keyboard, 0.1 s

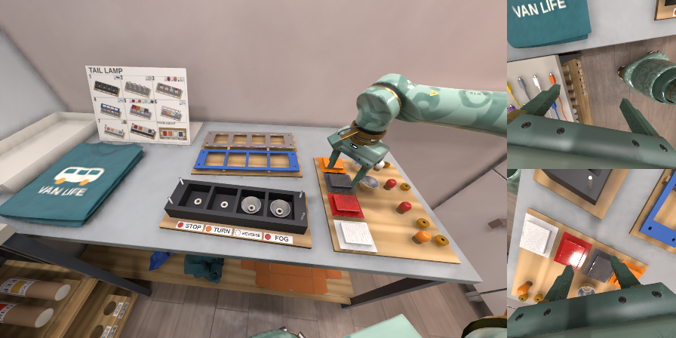R 254 352 328, -1 100 0, -55 0 83, 68. L -505 249 100, 0 100 0, 89 0 -46, 110. Base. Head -14 46. Camera 1243, 0 72 70, 100 0 0

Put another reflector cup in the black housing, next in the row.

R> d27 f1 w7
